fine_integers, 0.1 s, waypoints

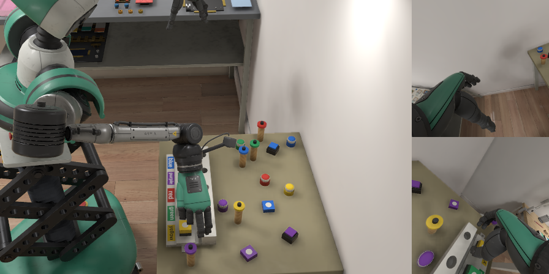R 310 -560 65, 0 -1 -100, -25 -97 1, 50, tips 15 14 125, 24 79 125, 6 79 125, -10 41 64, -22 39 58. L 513 -16 287, 0 0 -100, -100 0 0, 96, tips 15 12 123, 21 -106 124, 4 -106 125, -13 -107 122, -28 -104 102. Base. Camera 27 -1178 960, 32 67 -67, 91 -42 1
30987,-56019,6495,31070,-3998,97,4990,1461,1389,12457,2376,7864,12534,648,7894,12491,-1038,4070,6414,-2168,3865,5776,51264,-1610,28730,22214,-22208,6,9600,1512,1200,12309,2106,-10570,12422,400,-10625,12528,-1251,-10686,12156,-2813,-10441,10220,0,0,0

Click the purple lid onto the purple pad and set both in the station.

36366,-61085,6005,31317,-369,170,5029,1461,1312,12377,2374,7887,12534,643,7862,12485,-1038,4070,6614,-2068,3865,5976,51278,-1628,28750,22214,-22206,-2,9600,1512,1200,12309,2106,-10570,12422,400,-10625,12529,-1251,-10686,12156,-2813,-10441,10220,11,-6,-6
